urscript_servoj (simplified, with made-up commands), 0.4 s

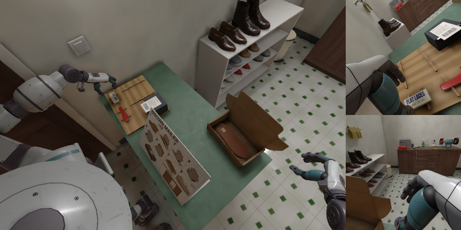R joints 73 59 -35 110 66 -57 55, 777 -252 1029, 12 56 -82, 99 -9 8, 50, tips 21 23 153, 30 93 154, 6 93 154. L joints 127 129 -101 114 90 -51 -18, 341 742 931, 0 8 -100, -100 1 0, 66, tips 22 -14 153, 30 -101 155, 6 -101 155. Torso joints 421. Base. Camera 306 -97 1735, 26 44 -86, 79 -61 -7
right: servoj([1.2716, 1.0289, -0.6149, 1.9242, 1.1439, -0.9944, 0.9520])
right: rq_move(149)
right: set_thumb([0.021, 0.023, 0.153])
right: set_index([0.030, 0.093, 0.154])
right: set_middle([0.006, 0.093, 0.154])
left: servoj([2.2086, 2.2529, -1.7678, 1.9981, 1.5669, -0.8816, -0.3192])
left: rq_move(113)
left: set_thumb([0.022, -0.014, 0.153])
left: set_index([0.030, -0.101, 0.155])
left: set_middle([0.006, -0.101, 0.155])
set_torso([0.421])
set_base([0.000, 0.000, 0.0000])

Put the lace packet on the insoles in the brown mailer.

right: servoj([1.2614, 1.0310, -0.6187, 1.9220, 1.1425, -0.9845, 0.9502])
left: servoj([2.2731, 2.2230, -1.9484, 1.8984, 1.6514, -0.8095, -0.4698])
set_torso([0.425])
set_base([0.000, 0.000, -0.0003])
